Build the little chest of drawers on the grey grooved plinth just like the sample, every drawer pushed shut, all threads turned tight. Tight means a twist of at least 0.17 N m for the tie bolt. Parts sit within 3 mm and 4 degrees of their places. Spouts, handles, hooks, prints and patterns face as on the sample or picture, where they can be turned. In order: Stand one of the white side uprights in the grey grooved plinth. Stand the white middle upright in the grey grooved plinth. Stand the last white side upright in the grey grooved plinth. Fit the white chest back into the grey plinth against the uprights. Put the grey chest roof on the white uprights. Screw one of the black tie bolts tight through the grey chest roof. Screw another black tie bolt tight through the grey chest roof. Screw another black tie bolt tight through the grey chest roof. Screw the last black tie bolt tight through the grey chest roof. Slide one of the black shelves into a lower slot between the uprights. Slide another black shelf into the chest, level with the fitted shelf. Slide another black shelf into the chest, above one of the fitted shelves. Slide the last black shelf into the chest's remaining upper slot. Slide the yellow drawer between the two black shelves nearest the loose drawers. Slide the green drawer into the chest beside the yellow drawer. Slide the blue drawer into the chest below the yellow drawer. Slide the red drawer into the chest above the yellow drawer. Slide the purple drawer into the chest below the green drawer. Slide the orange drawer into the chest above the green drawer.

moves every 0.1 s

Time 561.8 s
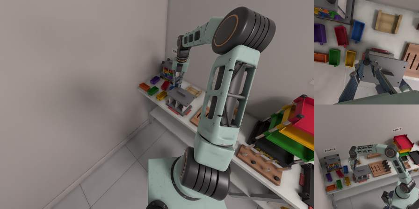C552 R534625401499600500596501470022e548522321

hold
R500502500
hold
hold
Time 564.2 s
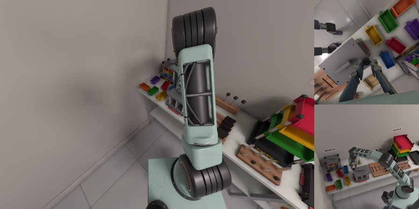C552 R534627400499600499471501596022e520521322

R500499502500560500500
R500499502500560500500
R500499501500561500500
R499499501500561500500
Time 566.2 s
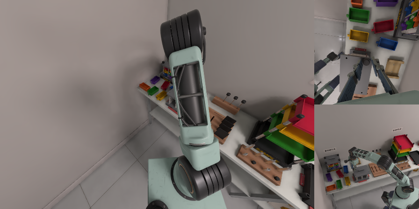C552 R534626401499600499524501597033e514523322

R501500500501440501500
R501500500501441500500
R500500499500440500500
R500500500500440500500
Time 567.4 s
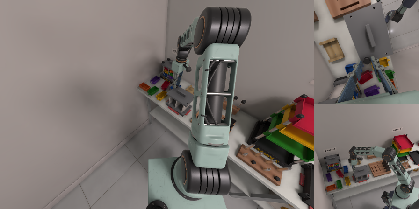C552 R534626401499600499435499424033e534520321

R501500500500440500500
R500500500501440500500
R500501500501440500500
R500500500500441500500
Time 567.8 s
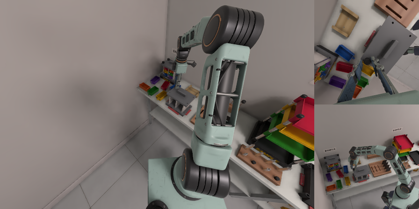C552 R534626401499600500518500402033e540520321

R500501500500441500500
R500500500500441500500
R500500499500440500500
R500500500500444500500
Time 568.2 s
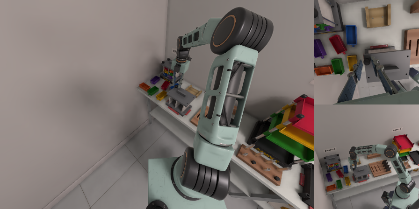C552 R534626400499600499588500452033e547521321

R501501500500466500500
R500500500500487501500
hold
hold
R500500500500501500467
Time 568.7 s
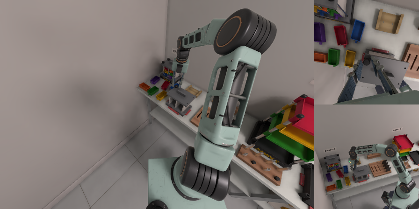C552 R534626400498600499596501471033e550522321

hold
hold
hold
hold
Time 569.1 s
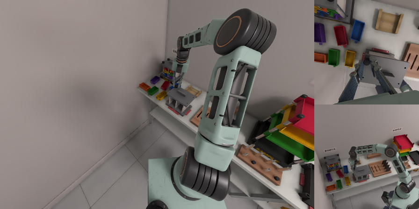C552 R534626400498600499596501471023e550522321

hold
R500500500500503500500
R500500500500517500500
R500500500500534500500
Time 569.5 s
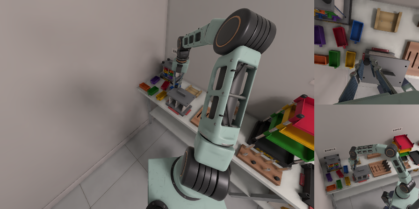C552 R534626400498600499592501461022e549522321

R500500500500548499500
R500500500500556500500e481495500
R499500501499559500500
R499500501499559500500
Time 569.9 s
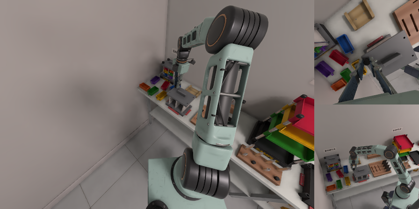C552 R535626400498600500537500407022e542520321

R499500501499560500500
R499500501499560500500
R499500502499559500500
R498500502499559500500
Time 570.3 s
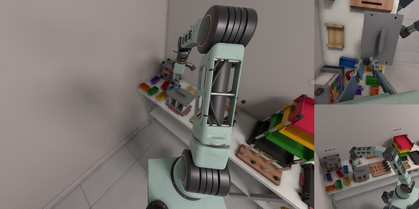C552 R535626400499600500452499412022e536519320

R498500503499560500500
R498500503499560501500
R499500503500560501500
R499500503500560501500
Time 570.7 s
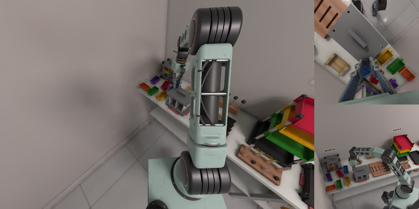C552 R534626400499600499401499483022e529520321

R499500503500559500500
R499500503500560500500
R499500502501560500500
R499500502501560500500
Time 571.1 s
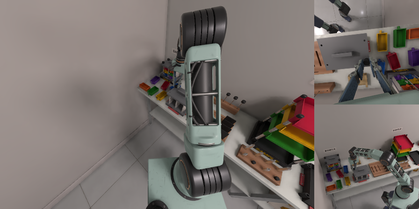C552 R534626400499600499425500566022e523520321

R500500502500560500500
R500500502500560501500
R500500502500560500500
R500500502500559500500
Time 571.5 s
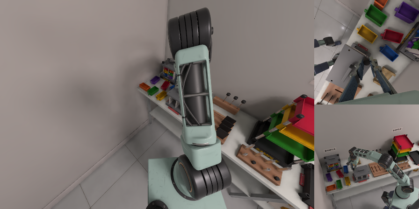C552 R534627400499600499504501600022e517522322

R500500501500560500500
R500500501500560500500
R500500500500559500500e481508503
R499500500499560500500
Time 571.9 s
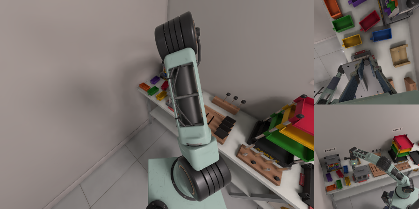C552 R534627400499600500580501560022e510525323

R499500500499560500500
R498500500499555500500
R498500499499534500500
R498500499499513500500
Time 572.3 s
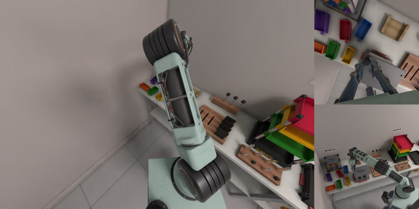C552 R535627401499600500599501490022e504528323

hold
hold
R498500500499482500511
R498500500500463500500
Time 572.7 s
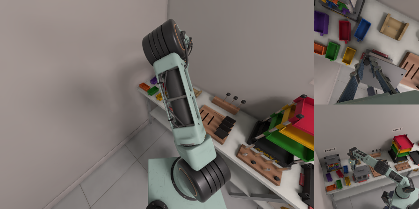C552 R535627401499600500600501496023e504528323

R498500500500450500500
R500500499500444500500
R501500500500441500500
R501500499500440500500
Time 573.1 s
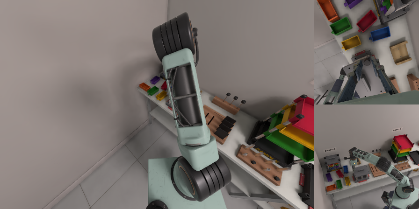C552 R534627401499600500572501570033e511524322

R501500500500441500500
R501500500500441500500
R501500500500440500500
R500500500500440500500
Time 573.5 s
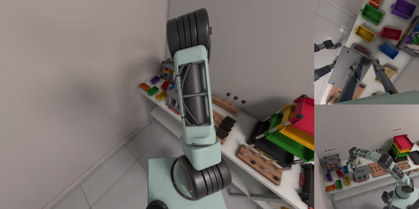C552 R534627400499600499490501600033e518522322

R500500500500441500500
R500500500500440500500
R501500500501440501500
R501500500501441501500
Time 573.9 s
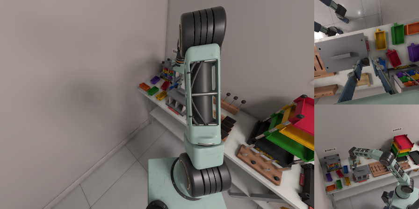C552 R534627401499600500417499555033e525520321

R500500500500441500500
R499500500500440500500
R500500500500440500500
R501500500500441500500
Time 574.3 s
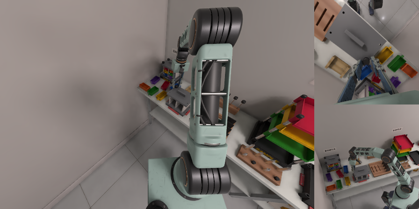C552 R534627401499600499405498470033e531520321

R500500500500441500500
R500500500501441500500
R501500500501441500500
R501500500500440500500
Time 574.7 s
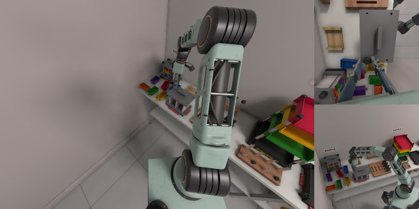C552 R534626401499600500463499407033e537520321

R500501500500439500500
R500501500500441500500e511502500
R500500499500441500500
R500500500500441500500
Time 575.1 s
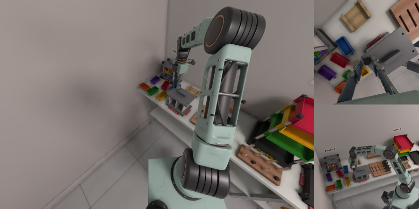C552 R534626401499600499549500413033e543521321

R500500500500440500500
R500500500500445501500
R500500500500465501500
R501500500501487500500
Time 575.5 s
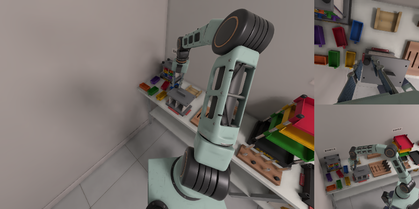C552 R534626400499600499595501469033e549522321

hold
hold
R500500500500501500467
hold
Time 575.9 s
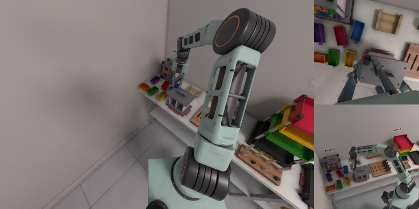C552 R534626400499600500596501471033e549522321

R499500500
hold
hold
hold
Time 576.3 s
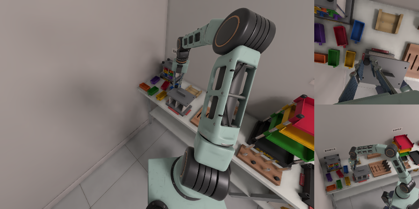C552 R534626400499600500596501470023e549522321

R500500500500502500500
R500500500499517500500
R500500500499534500500
R500500500500548500500
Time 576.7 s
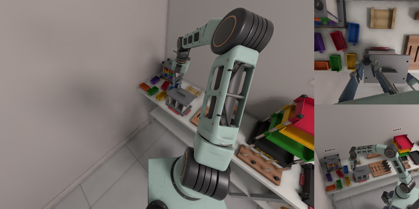C552 R534626400499600499585501447022e547522321

R499500500500555500500
R499500500500558500500
R499500501500560500500
R499500501499560500500
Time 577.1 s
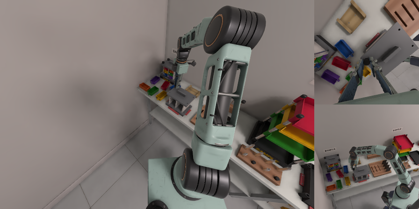C552 R534627400499600500516500401022e541520321

R499500501499560500500
R498500501500560500500
R498500502499559500500
R498500502499559501500
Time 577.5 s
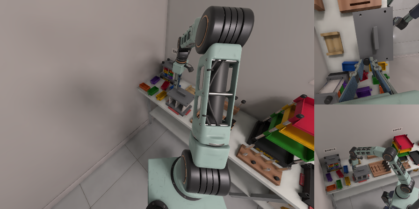C552 R534627400499600500433499425022e534520321

R498500502500560501500
R499500502500560501500
R499500503500559501500
R499500503500559501500
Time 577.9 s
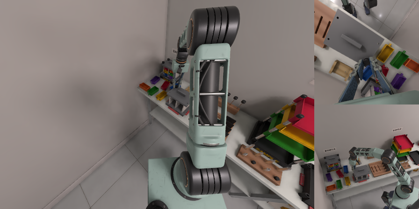C552 R534627400499600499400499506022e528520321

R499500503500559501500
R499500502500560501500
R499500502500560500500
R499500502500560500500e482504501
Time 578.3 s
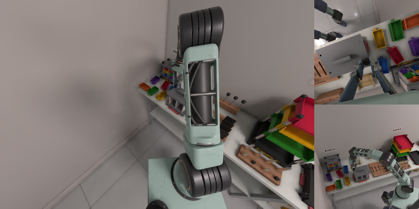C552 R534627400499600499441500581022e522521322

R500500502500560500500
R500500502500560500500
R500500501500560500500
R500500501500559500500
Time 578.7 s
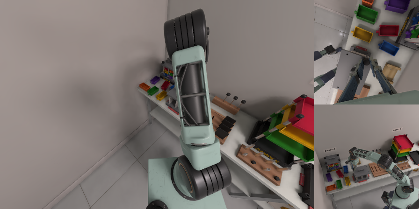C552 R534627400498600499527501596022e515523322

R499500501500559500500
R499500501499560500500
R499500500499560500500
R499500500499559500500
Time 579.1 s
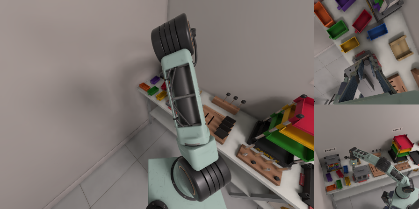C552 R535627400499600500592501540022e508525323

R498500500499556500500
R498500500499535500500
R498500500499512501500
hold
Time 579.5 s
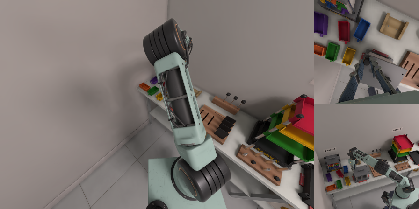C552 R535627401499600500599501487022e504528323

hold
R497500500500482501510
R498500500500463501500
R498500500500451501500e510494499
